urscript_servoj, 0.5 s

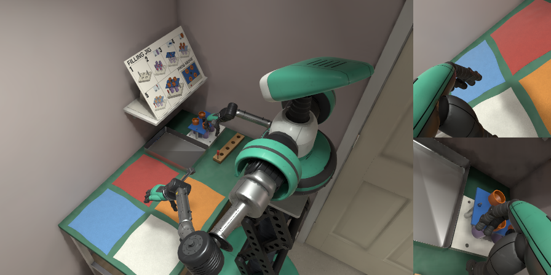R joints -2 22 -10 111 3 -72 33, 449 -249 148, 0 2 -100, 97 -25 0, 46, tips 15 16 124, 24 77 125, 7 77 125, -10 40 66, -21 39 59. L joints 29 82 -61 129 29 -51 67, 378 277 204, 0 0 -100, -100 0 0, 96, tips 15 12 123, 21 -106 124, 4 -106 125, -13 -107 122, -28 -104 102. Torso joints 441. Base. Camera -124 797 1273, 36 -62 -70, -86 -51 1
servoj([-0.0334, 0.3834, -0.1757, 1.9337, 0.0576, -1.2509, 0.5743]) # right
rq_move(133) # right
set_thumb([0.015, 0.016, 0.124]) # right
set_index([0.024, 0.077, 0.125]) # right
set_middle([0.007, 0.077, 0.125]) # right
set_ring([-0.010, 0.040, 0.066]) # right
set_little([-0.021, 0.039, 0.059]) # right
servoj([0.5120, 1.4393, -1.0559, 2.2565, 0.4985, -0.8857, 1.1737]) # left
rq_move(0) # left
set_thumb([0.015, 0.012, 0.123]) # left
set_index([0.021, -0.106, 0.124]) # left
set_middle([0.004, -0.106, 0.125]) # left
set_ring([-0.013, -0.107, 0.122]) # left
set_little([-0.028, -0.104, 0.102]) # left
set_torso([0.441])
set_base([0.000, 0.000, 0.0000])

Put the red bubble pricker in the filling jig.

servoj([-0.1364, 0.2418, -0.2589, 2.0144, -0.2605, -1.3727, 0.8280]) # right
rq_move(132) # right
set_middle([0.007, 0.077, 0.126]) # right
set_ring([-0.010, 0.041, 0.065]) # right
set_base([0.000, 0.000, -0.0001])
